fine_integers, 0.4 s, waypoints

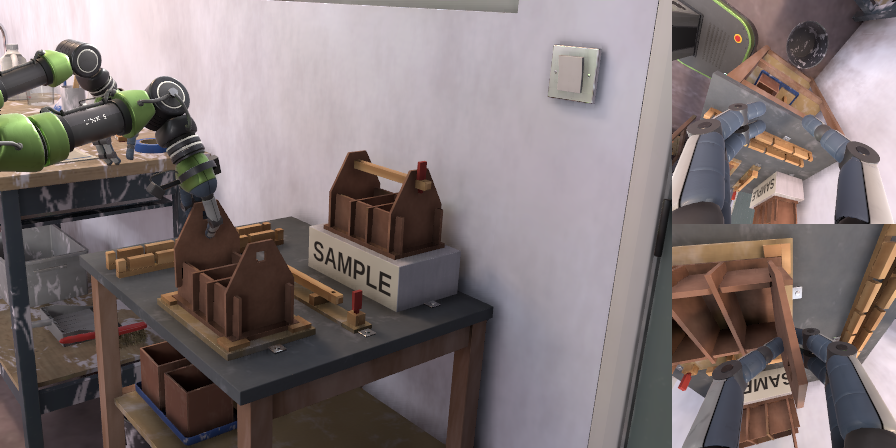R 391 -202 143, 28 17 -95, -4 98 17, 0, tips 0 -7 144, 12 10 147, -12 10 146. L 418 271 183, 9 -15 -98, 88 48 0, 40, tips 0 29 145, 12 -28 147, -12 -28 147. Base. Camera -183 -1322 553, 58 75 -30, 80 -60 3
39150,-20179,14257,-285,28480,2521,0,0,-669,14440,1152,968,14656,-1151,994,14610,41834,27096,18286,15251,25676,-1318,3963,0,2893,14530,1151,-2793,14660,-1152,-2766,14681,0,0,0

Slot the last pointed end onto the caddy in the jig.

39150,-20179,13057,-290,28483,2517,0,0,1751,13026,1151,-1514,13360,-1151,-1386,13326,41848,27105,18284,15251,25677,-1321,3972,0,2919,14535,1151,-2711,14702,-1152,-2730,14667,-26,-12,-1
